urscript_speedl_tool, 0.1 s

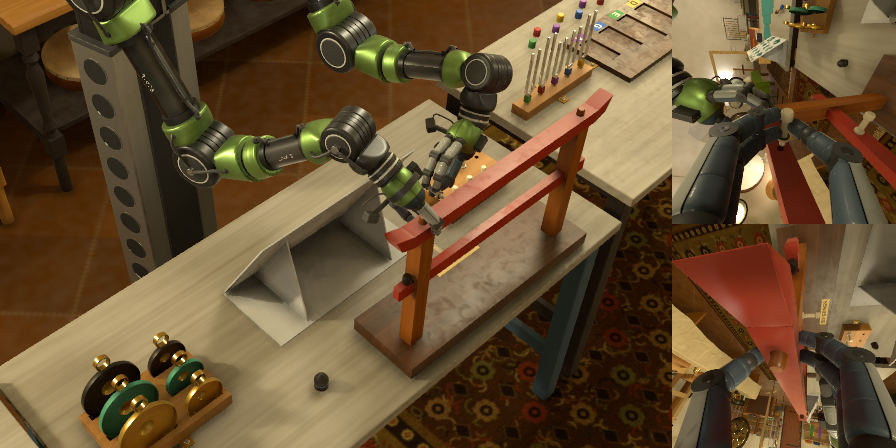R 171 1221 1166, 45 88 13, -59 19 78, 29, tips 0 -24 145, 12 22 146, -12 22 146. L 193 1225 1267, -53 33 -78, 26 94 22, 5, tips 0 12 145, 12 -10 146, -12 -8 146. Base. Camera 1587, 1 72 69, 100 -1 0

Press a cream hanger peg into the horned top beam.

speedl(in_tool([0.000, 0.000, 0.000, 0.00, 0.00, 0.00]), a=5) # right
rq_move(225) # right
set_thumb([0.000, 0.000, 0.000]) # right
set_index([0.000, 0.000, 0.000]) # right
set_middle([0.000, 0.000, 0.000]) # right
speedl(in_tool([-0.001, -0.004, -0.001, 0.00, 0.00, 0.00]), a=5) # left
rq_move(255) # left
set_thumb([0.000, 0.000, 0.000]) # left
set_index([0.000, 0.000, 0.000]) # left
set_middle([0.000, 0.000, 0.000]) # left
set_base([0.000, 0.000, 0.00])
